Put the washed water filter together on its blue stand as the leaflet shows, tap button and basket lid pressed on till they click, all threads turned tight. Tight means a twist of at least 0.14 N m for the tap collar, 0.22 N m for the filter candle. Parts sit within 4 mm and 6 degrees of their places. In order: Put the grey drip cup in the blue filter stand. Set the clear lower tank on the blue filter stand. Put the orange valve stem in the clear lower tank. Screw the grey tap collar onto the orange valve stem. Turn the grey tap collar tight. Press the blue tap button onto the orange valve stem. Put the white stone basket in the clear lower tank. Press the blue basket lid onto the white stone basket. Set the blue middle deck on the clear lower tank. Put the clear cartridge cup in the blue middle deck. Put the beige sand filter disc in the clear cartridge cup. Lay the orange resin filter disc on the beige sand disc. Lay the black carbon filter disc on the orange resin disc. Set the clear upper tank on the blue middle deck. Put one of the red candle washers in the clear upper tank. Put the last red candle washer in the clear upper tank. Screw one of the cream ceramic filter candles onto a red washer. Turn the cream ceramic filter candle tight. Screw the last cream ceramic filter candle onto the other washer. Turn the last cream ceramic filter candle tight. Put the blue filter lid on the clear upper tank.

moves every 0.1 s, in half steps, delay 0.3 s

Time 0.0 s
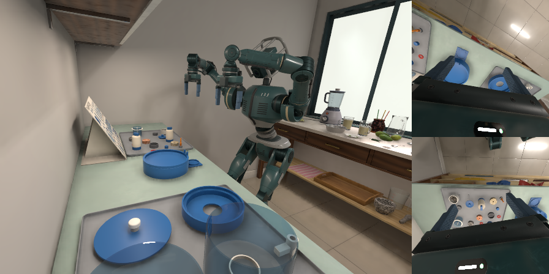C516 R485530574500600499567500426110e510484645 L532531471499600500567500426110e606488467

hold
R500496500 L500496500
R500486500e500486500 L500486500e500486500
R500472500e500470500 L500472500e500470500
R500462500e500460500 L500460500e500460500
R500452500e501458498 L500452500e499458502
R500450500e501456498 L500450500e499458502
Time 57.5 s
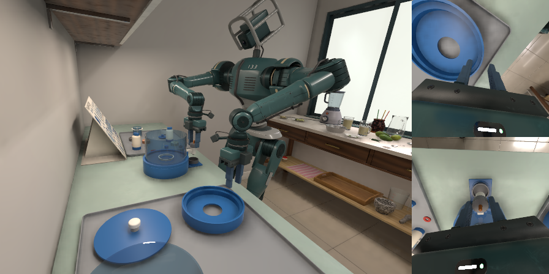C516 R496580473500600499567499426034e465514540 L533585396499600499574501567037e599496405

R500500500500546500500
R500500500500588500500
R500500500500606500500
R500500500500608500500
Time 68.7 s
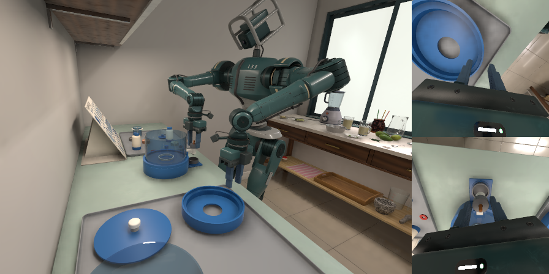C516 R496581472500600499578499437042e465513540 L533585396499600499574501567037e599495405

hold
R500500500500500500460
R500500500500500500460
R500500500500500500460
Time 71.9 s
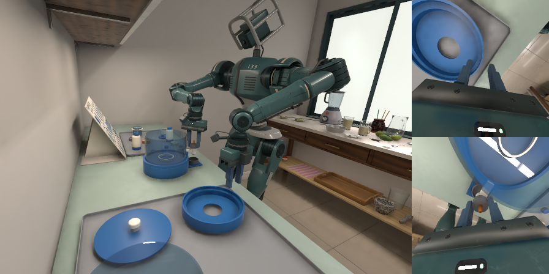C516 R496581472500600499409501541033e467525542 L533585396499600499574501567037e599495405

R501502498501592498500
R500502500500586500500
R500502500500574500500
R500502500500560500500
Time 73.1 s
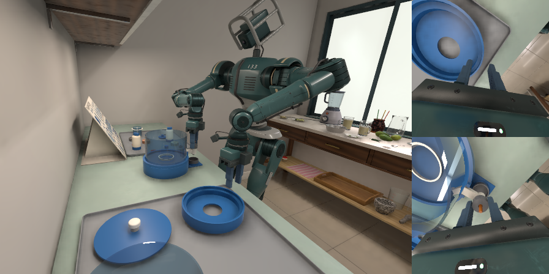C516 R496581472500600499531501595033e471534544 L533585396499600499574501567037e599495405

R500502500500516500500
R500502500500510500500
R500502500500508500500
R500502500500508500500
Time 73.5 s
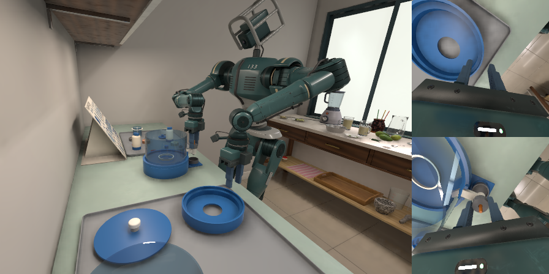C516 R496581472500600499543501590033e472535544 L533585396499600499574501567037e599495405

R500502500500508500500
R500502500500508500500
R500502500500510500500
R500500500500498500500
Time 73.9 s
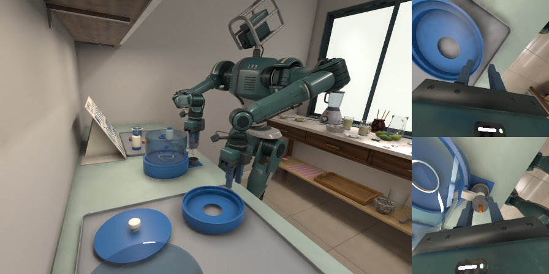C516 R496581472500600499549501587033e472535544 L533585396499600499574501567037e599495405

hold
hold
hold
hold
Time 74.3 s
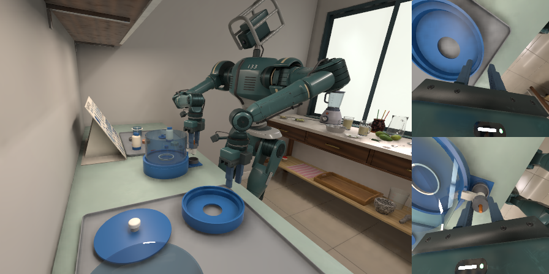C516 R496581472500600499550501587033e472535544 L533585396499600499574501567037e599495405

R500500500500498500512
hold
hold
hold
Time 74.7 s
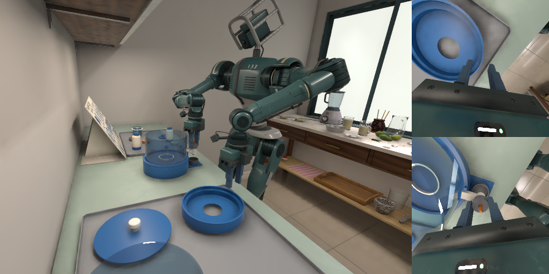C516 R496581472500600499550501587034e472535544 L533585396499600499574501567037e599495405

R500490500
R500470500
R500446500
R499422497e484458487
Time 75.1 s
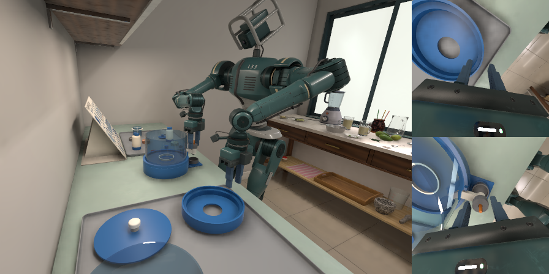C516 R496581472500600499549501587045e472535544 L533585396499600499574501567037e599495405

R493416508500492500491e470434497
R476428528500480500500e458420518
R457454549503466499500e453428552
R442484568501454498500e458456580
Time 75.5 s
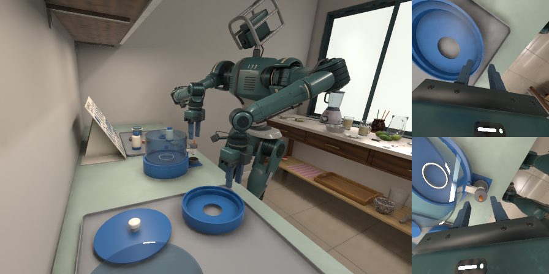C516 R495565473500600499547501588040e468525542 L533585396499600499574501567037e599495405

R435514576501448498500e468482592
R436536574501444498500e480502590
R442550568500446500500
R443560567500448500500
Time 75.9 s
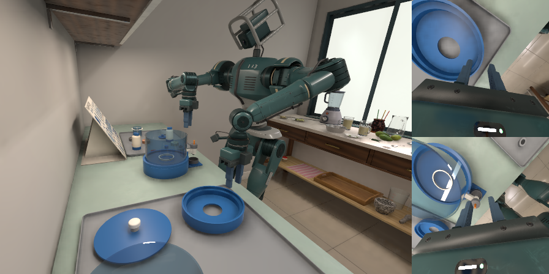C516 R484561487500600499516501599036e459515558 L533585396499600499574501567037e599495405

R443564567500450500500
R443564567500452500500
R445562566500452500500
R445562563499452502500
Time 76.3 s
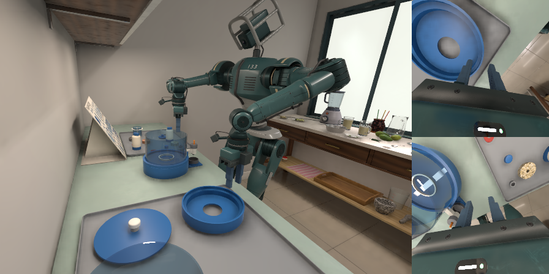C516 R472571500501600499480501598036e457517572 L533585396499600499574501567037e599495405

R450558557499454502500
R459546546500460500500
R472534535500472500500
R484528521
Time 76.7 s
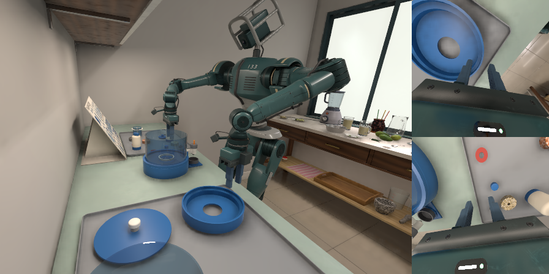C516 R460585514500600499447501585036e459519588 L533585396499600499574501567037e599495405

R492522510
R496516503502500501500
R498508499
R500504500
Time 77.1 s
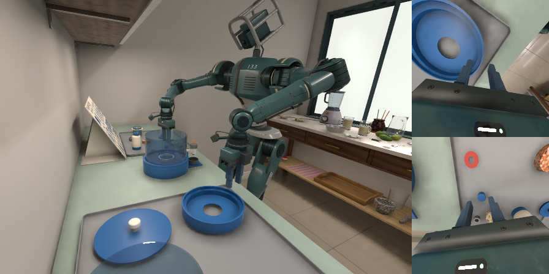C516 R454593521500600499433501574036e461520594 L533585396499600499574501567037e599495405

hold
hold
hold
hold
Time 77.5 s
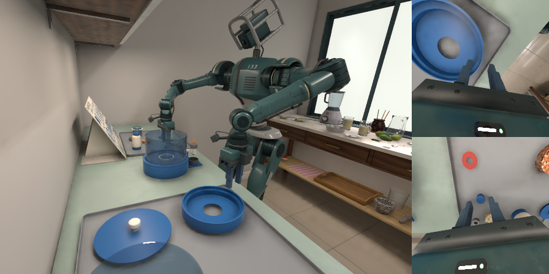C516 R454595521500600500433500574036e461521594 L533585396499600499574501567037e599495405

R502512501
R504526502
R502530501
R500526500
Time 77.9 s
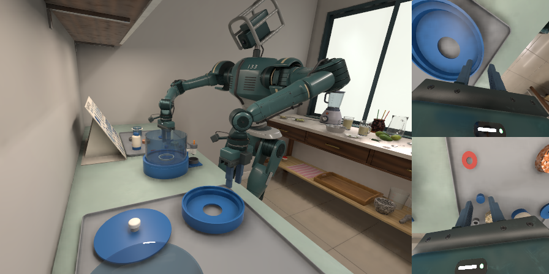C516 R454595521500600500433500574036e461521594 L533585396499600499574501567037e599495405

R501520498
R500512500
R500504500
hold
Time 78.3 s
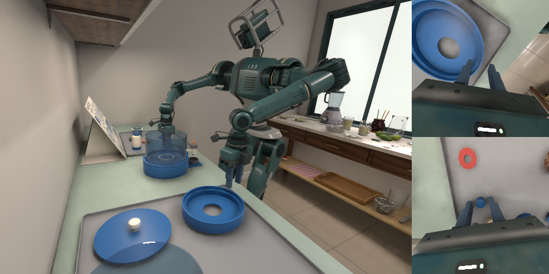C516 R454602521500600500433500574036e461523592 L533585396499600499574501567037e599495405

R500500500498500499464
hold
hold
hold
